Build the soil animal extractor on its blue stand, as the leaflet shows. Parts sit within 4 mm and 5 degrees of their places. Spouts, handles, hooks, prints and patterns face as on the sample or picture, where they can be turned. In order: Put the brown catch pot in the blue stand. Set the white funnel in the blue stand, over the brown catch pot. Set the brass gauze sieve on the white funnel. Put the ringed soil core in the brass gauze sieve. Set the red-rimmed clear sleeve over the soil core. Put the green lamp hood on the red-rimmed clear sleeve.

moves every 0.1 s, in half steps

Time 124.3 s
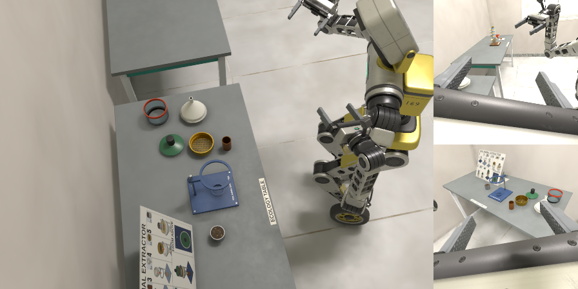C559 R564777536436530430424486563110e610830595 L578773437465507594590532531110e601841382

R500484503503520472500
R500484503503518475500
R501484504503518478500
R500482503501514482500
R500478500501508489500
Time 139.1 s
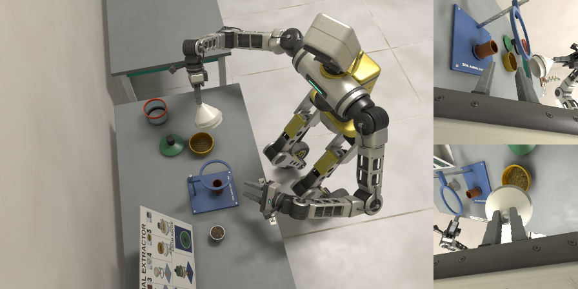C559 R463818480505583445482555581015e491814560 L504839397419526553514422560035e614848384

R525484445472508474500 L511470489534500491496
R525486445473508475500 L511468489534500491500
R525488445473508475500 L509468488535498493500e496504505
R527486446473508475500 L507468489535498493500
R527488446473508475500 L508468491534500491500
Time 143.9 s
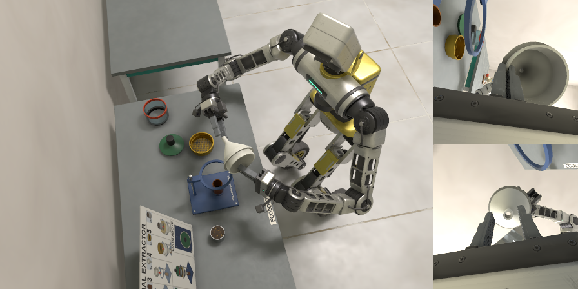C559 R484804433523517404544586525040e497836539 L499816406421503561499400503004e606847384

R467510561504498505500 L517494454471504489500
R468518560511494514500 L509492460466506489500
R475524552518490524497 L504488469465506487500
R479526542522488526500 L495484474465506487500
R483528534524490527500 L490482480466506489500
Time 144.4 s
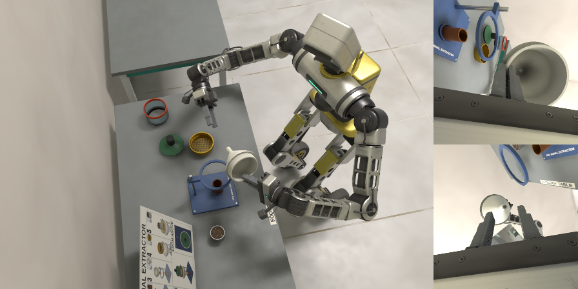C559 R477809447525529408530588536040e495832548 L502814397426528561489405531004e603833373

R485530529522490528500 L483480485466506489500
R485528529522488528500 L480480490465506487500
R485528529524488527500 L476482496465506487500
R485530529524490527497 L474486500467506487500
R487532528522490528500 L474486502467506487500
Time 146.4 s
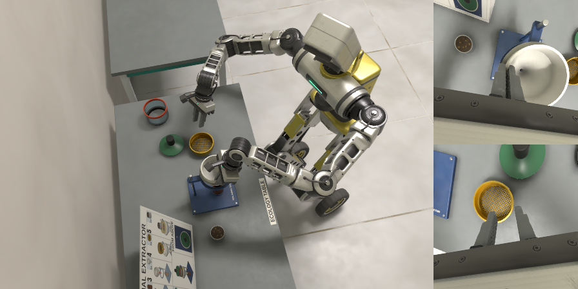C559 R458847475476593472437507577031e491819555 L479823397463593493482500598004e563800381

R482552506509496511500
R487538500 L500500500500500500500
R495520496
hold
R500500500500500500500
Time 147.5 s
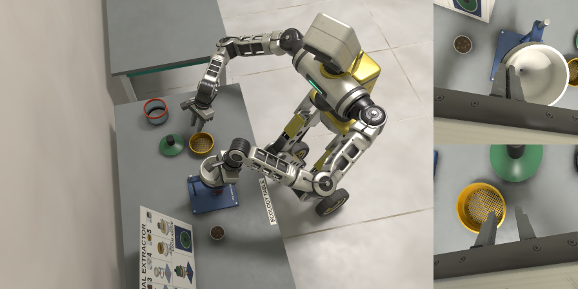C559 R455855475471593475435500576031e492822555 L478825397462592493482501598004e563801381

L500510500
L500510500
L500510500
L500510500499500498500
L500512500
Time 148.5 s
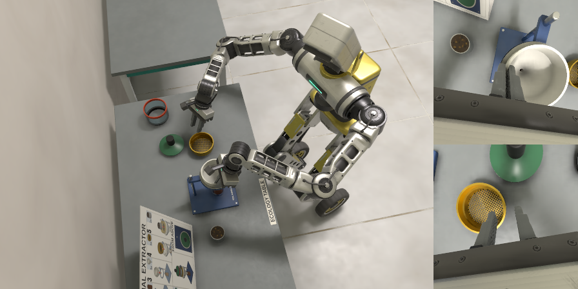C559 R455855475472593475435500576031e492822555 L478831397463592492482501598004e564804381

hold
hold
R495514494 L500500500500500500516
R491530489
R490538487
R489538489 L500496500
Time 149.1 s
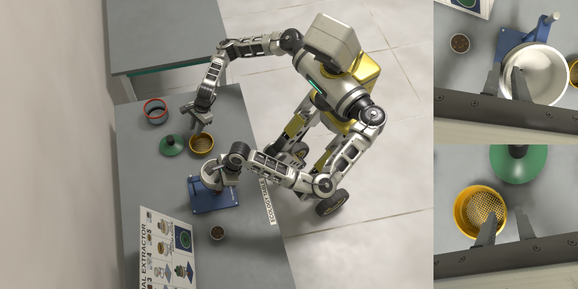C559 R454861473472593475435500576031e493824553 L478831397463592492482501598020e564804381

R490534490 L503480500
R491528495501500502469 L503460500
R496516498 L498446497
R499506498 L485444487500498500533
L463464463500494500500
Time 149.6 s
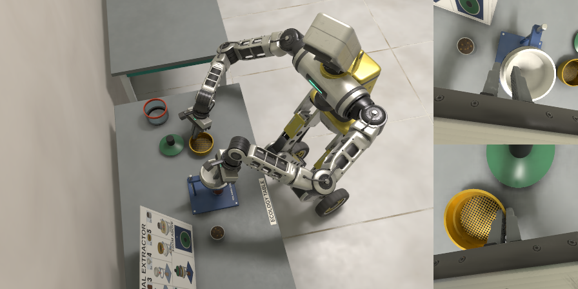C559 R452867472471593476435499576004e493826552 L477820396463592492482501598025e562797382

R500498500 L450492440500490500540
R500482500 L469528428500486503527
R500460500 L499554424500484503515
R500432497 L525570428500482503500
R501412492499498498500 L536576439500484503500e543554464
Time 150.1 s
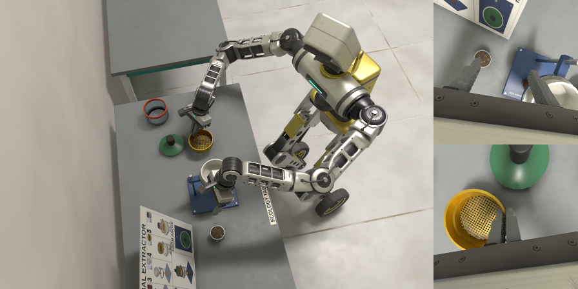C559 R452858471471593476435499576004e492823551 L473829377463592487469501595080e562799382

R504402482499494498500 L539580449501484502500
R508402474500490500500 L537584456500484500500
R509404465500490500500 L523584464498488501500
R511408456500490500500 L509578473500494500500
R513414445500490500500 L499558483500496500500
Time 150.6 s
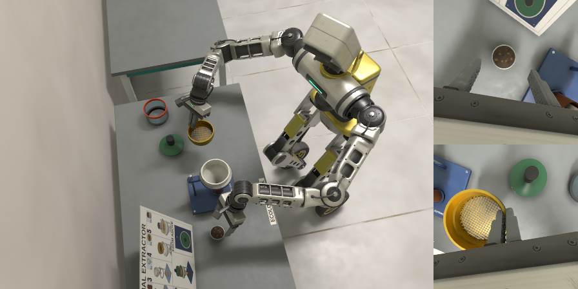C559 R454832463473593474429500571004e486812540 L481851366464592483458500591080e572812376

R516420436499488498500 L494538492
R520428428497488500500 L495520496
R520438421498490501500e495444428
R522448414500490500500e501442423
R523458409500490500500e510454419
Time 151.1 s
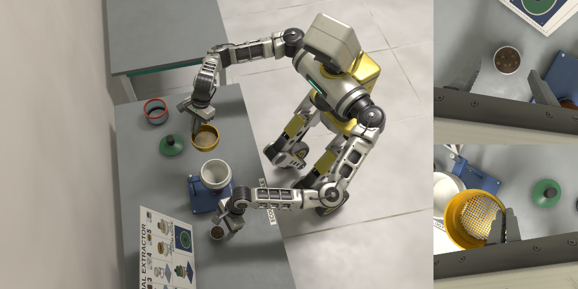C559 R459813443477593471422500563004e484799520 L480856365464592482457501590080e571814377

R525474405498490501500
R525490405498490501500
R522512414
R517528428
R510534457497498500500
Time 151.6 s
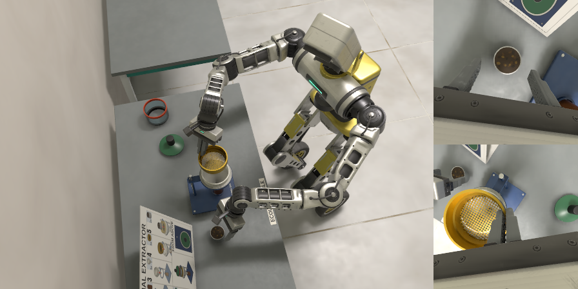C559 R466813419478593470418500558004e490793499 L480856365464592482457501590080e571813377

R504532482
R499520496
hold
hold
hold
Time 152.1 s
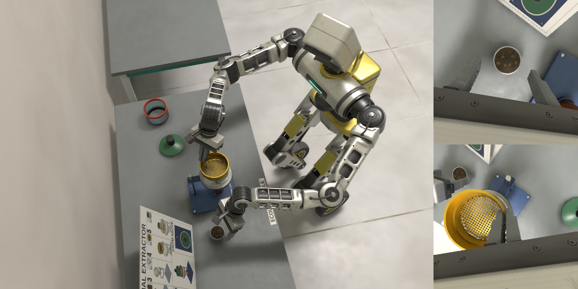C559 R466817416479593469418500557004e491795499 L480856365464592482457501590080e571813377

R501502502500500500500
R502506499501500502500
R502510499
R502510499501500502500
R500510500
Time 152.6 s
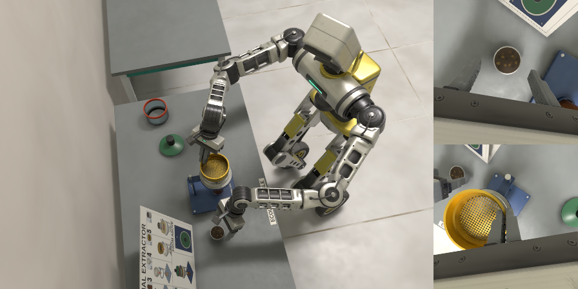C559 R466820416477593470418498557004e491796498 L480856365464592482457501590080e571813377

R502510499
R500512500
R500510500
R501510502
R501510502
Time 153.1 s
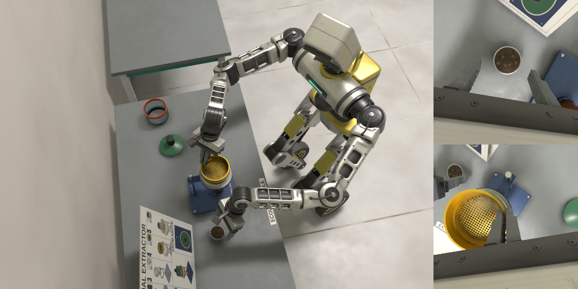C559 R467823416477593470418498557004e491798499 L480856365464592482457500590080e571813377

R500510500
R500510500
R500506500
hold
hold
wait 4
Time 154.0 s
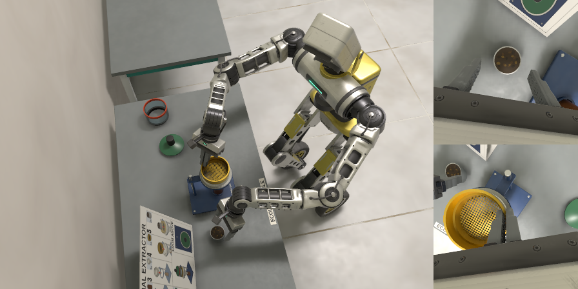C559 R467825416477593470418498557004e490799499 L480856365464592482457501590080e571813377

R500498500500500500516 L493514501
L486530498
L485538497
R500498500 L485540494
R502480503 L488536494
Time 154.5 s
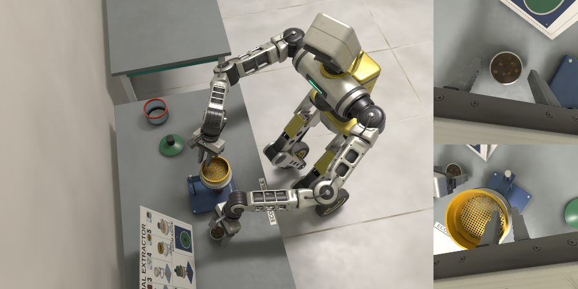C559 R467824416477593470418498557020e490799499 L476865364464592483457500590080e568816381

R502460506 L489528496500500500460
R496450521 L493514498500500500460
R488454540500502500503 L497506500500500500460
R470472566500506500500 L500502500500500500490
R457490584500510500500 L500498500500500500490
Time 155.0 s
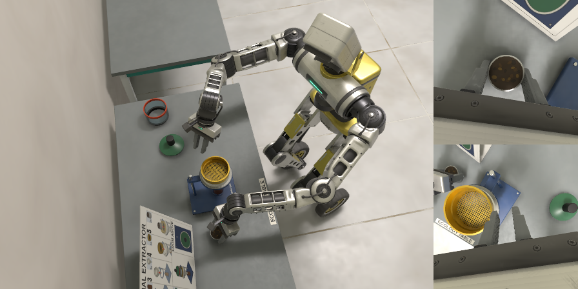C559 R462813428476592470420498559023e488794505 L475868363464592483457500590053e566816383

R451508594499516498500 L500480500500500500490
R451516594499520498504e484526574 L500456500
R450522592500520500500 L501428502500502500500
R449526591500520500500 L501408507500504500500
R450530589500520500500 L499396516500506500500
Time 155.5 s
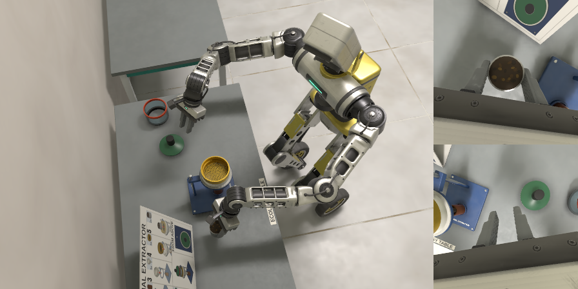C559 R448819453471592474432499573027e483800526 L475850364464592483459500591053e567810380

R450532589500520500503 L500394523500508500500
R449536588500522500500 L501398530500510500500
R448538586498522501500 L501400537500512500500
R448540583498520501500 L502404544500512500500
R449544581500520500500 L501408553500510500500
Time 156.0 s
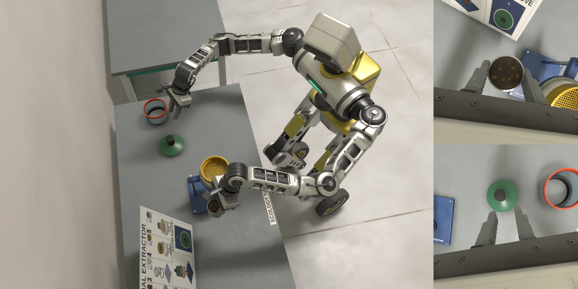C559 R434829477466592480448500585030e485805545 L476823374462592487468501595053e564798380

R447548579500518500500 L501414563500510500500
R448552576500516500500 L501420570500512500500
R452556565500510500500 L501432580500512500500
R457556549500506500500 L502450590500510500500
R467546529 L503482594500510500500e480504523
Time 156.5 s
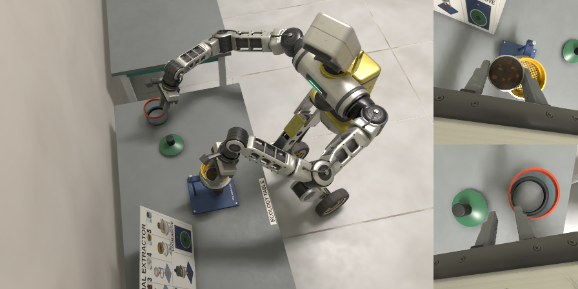C559 R420844494465592483457500590030e488810554 L476805396461592490478501598053e559788385

R480534513 L503516589502508499500
R491518502 L502550564502506499500
L501568540
L502562519
R502500499 L502542506
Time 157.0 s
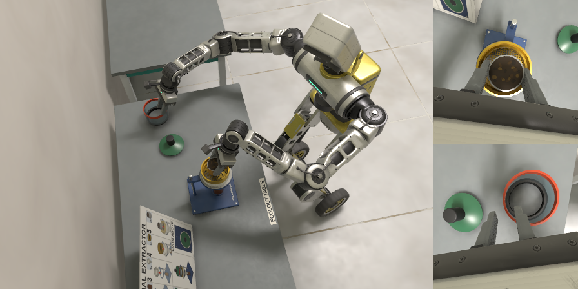C559 R418847495465592483457500590030e488811553 L476819410461592493482500598053e557797387

L500520500
L500506500
hold
hold
L500500500
L500504500
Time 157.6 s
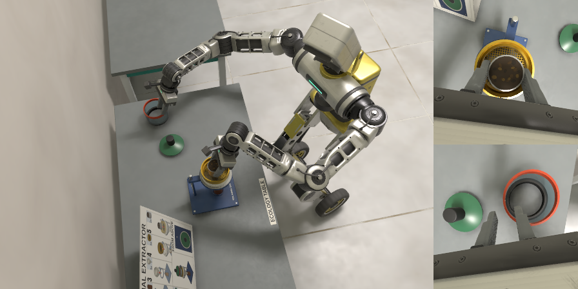C559 R419847495465592483457500590030e488811554 L476820410461592493482500598053e558799386

L500508500501500502500
L500510500
L500510500
L500510500
L500510500
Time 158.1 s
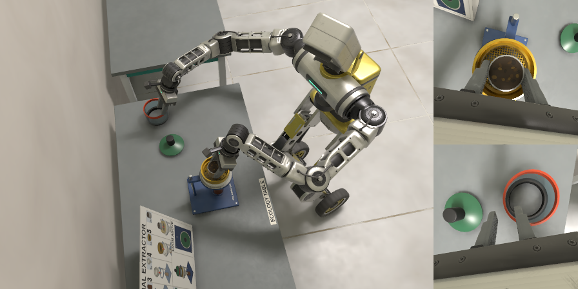C559 R419847495465592483457500590030e488811554 L476823410461592493482500598053e558801386

L500510500
L499510498
L499508498
hold
hold
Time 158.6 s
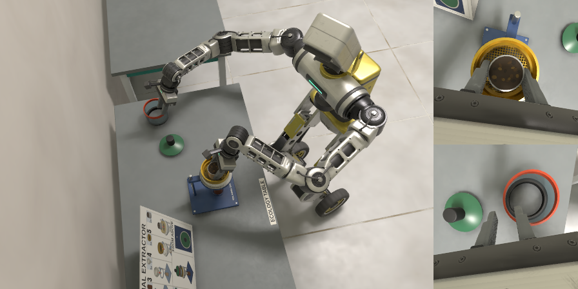C559 R419847495465592483457500590030e488811554 L476825410460592493482500598053e559802386

R495516496 L500502500500500500511
R489530493
R485540491
R485540491 L503496500
R487536493 L503480500
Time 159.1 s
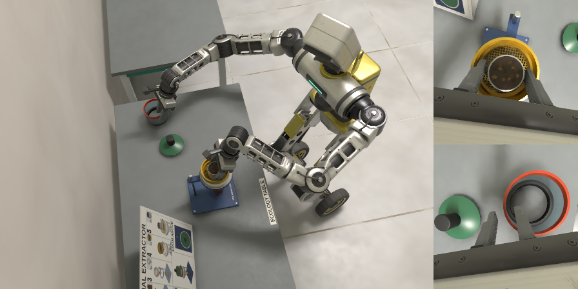C559 R416855493465592483457500590030e488814550 L476825410461592493482500598064e559802385

R488528494500500503470 L506460501
R493516498 L512444499
R500506500500500500500 L520436490
L537442469498500501500
R500500500 L553458448500500503500
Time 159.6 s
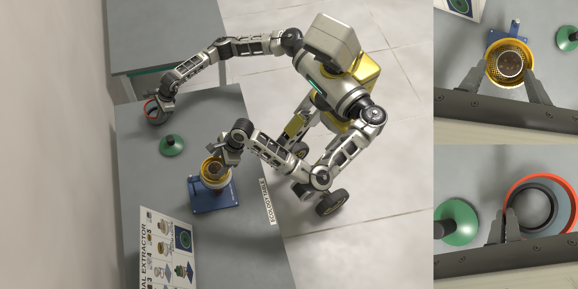C559 R414859492464592483457500590004e488815549 L481811407460591493482500598064e561795383

R502482499 L562478434500500503500
R503458498 L566492428500500503500
R512430486500498500500 L567500427500500503500
R522412473500496500500 L566504428500500503500
R534412459500490500500 L560502433500500503500
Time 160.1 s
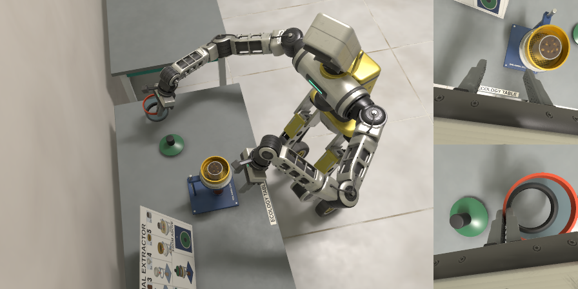C559 R417845489464592483456500590004e487810548 L500808387457590492482500598064e580798369

R544418446500484500500 L553500441498500501500
R552426437500480500500 L541498458
R554434433500478500500 L526496472
R557440430500476500500 L512496486
R560444428500476500500
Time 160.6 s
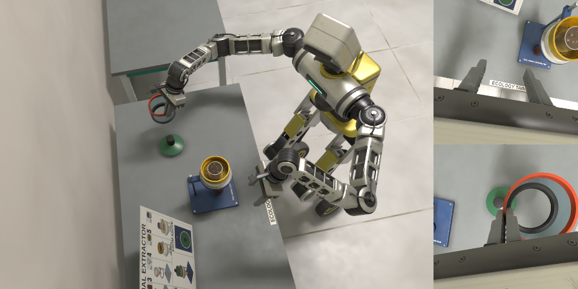C559 R431825472468592476440500580004e484803541 L509808377456589492482500598064e591799365

R561448425500476500500
R562452424499476498500
R564456422500476500500
R564458422500476500500
R565460421500476500500
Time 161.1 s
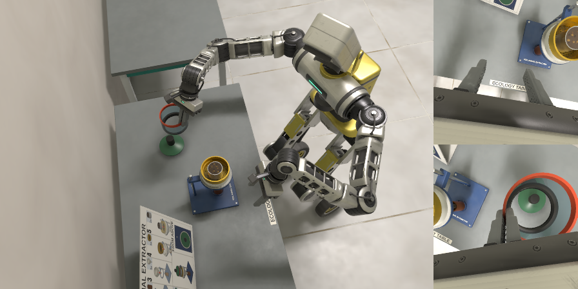C559 R449812451474592470423500564004e483797527 L509808377456590492482500598064e591799365

R567462420500476500500
R567466420500476500500
R567470420499476498500
R568472419499476498500
R568474419500478500500e525482428
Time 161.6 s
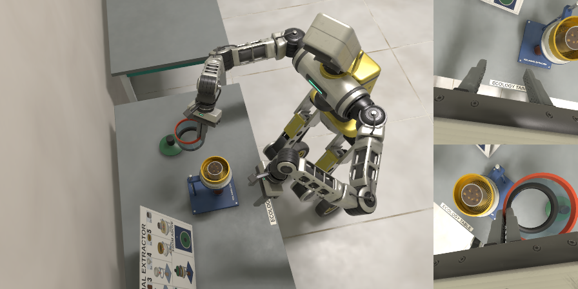C559 R468803429483592464410500544004e487790509 L509808377456590492482500598064e591799365

R568480419500482500500
R568486419498486501500
R562498424498492501500
R555508434
R538520455500498500500
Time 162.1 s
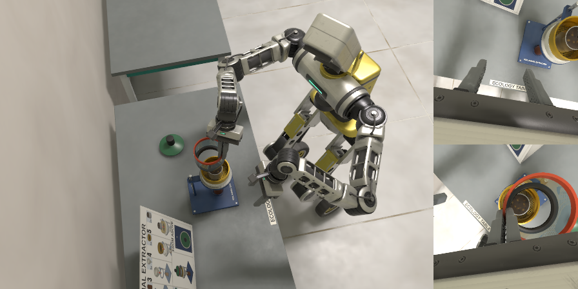C559 R486801408487592463406500534004e495786491 L509808377456590492482500598064e591799365

R520524477
R505516491
hold
hold
R501500502
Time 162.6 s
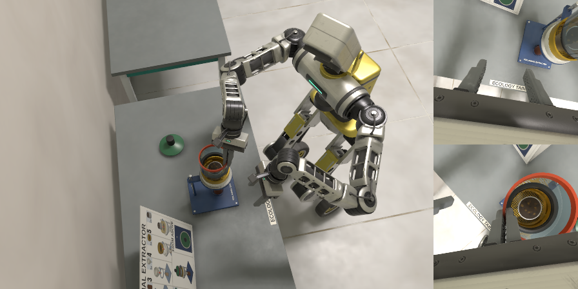C559 R489804404487592463406500534004e497787489 L509808377456590492482500598064e591799365

hold
hold
R498504501
R498510501
R500512500
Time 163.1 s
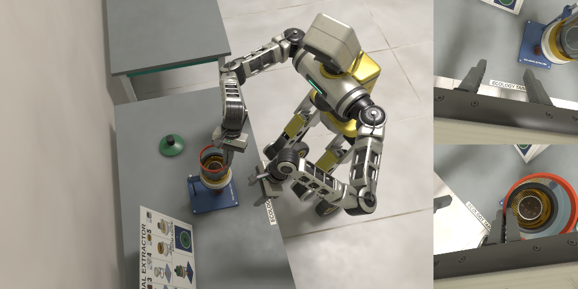C559 R489806405487592463406500533004e496788489 L509808377456590492482500598064e591799365

R499510498
R500510500
R500512500
R500512500
R500512500
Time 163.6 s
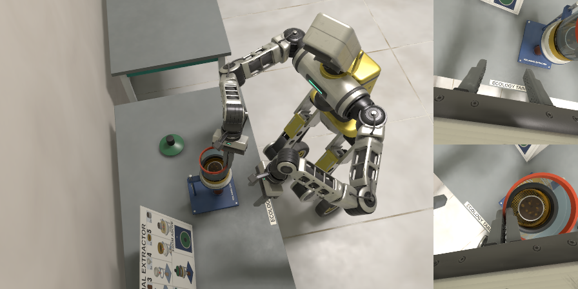C559 R489809405487592463406500534004e496790490 L509808377456590492482500598064e591799365

R500510500
R500510500
R500510500
hold
hold
hold
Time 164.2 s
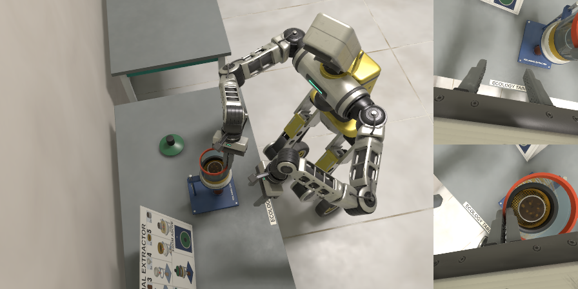C559 R488811405487592462406500534004e495792490 L509808377456590492482500598064e591799365

R500502500502500499516
hold
hold
hold
hold
R501486502
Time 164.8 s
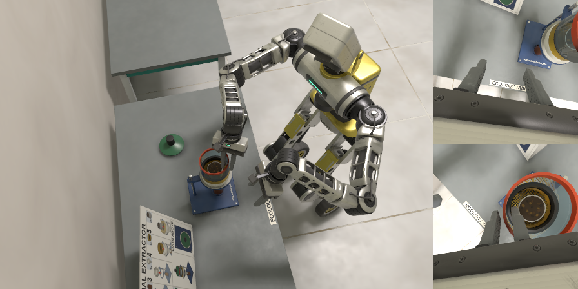C559 R488811405487592463406500534020e496792490 L509808377456590492482500598064e591799365

R501466504
R500446510
R498432517497502500507
R484438535500504500500
R463454557500506500510
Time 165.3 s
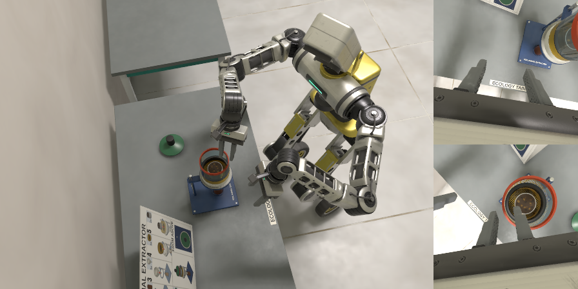C559 R487797409487592463406500535027e495784492 L509808377456589492482500598064e591799365

R449482571500510500500
R441510577500514500508e464512571
R438530576500516500500e465520575
R437542575502518499508
R439550571502520499500
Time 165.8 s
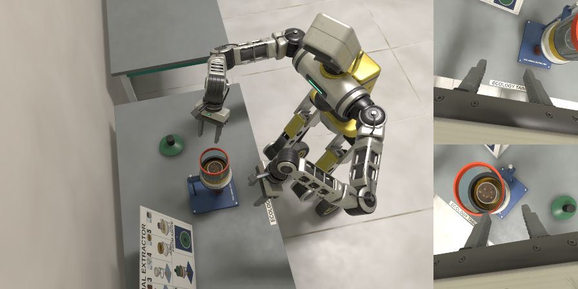C559 R471800429482592465412501547053e486787510 L509808377456589492482500598064e591799365

R440554570500520500507
R440556567501518502500
R441560564501518502500
R442564563500518500500
R444566561500518500500
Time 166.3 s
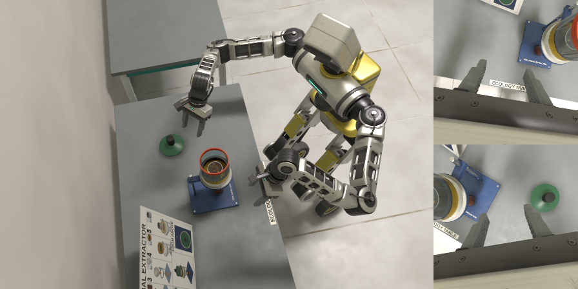C559 R454816448476592469422500562060e483798528 L509808377456590492482500598064e591799365

R443566560502520499500
R445568556502520499503
R444572551500516500500
R444576549500514500500
R449576542501510502500
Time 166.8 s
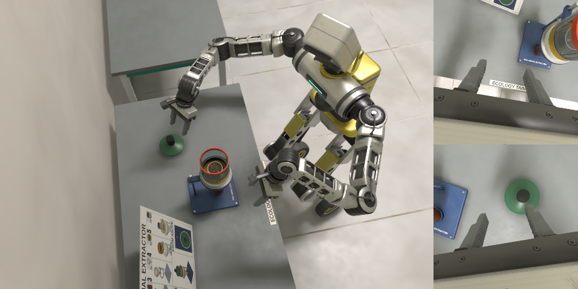C559 R439836463471592474433501574063e484806539 L509808377456590492482500598064e591799365

R456572532501506502500
R466560519
R478544507
R488526501
hold
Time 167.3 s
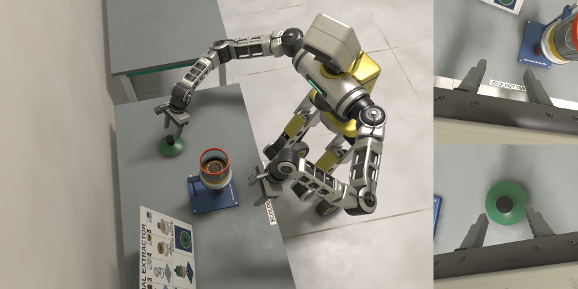C559 R430850467470592475435500576063e486811541 L509808377456590492482500598064e591799365

hold
R500500497
R495514494
R491530489
R489538489
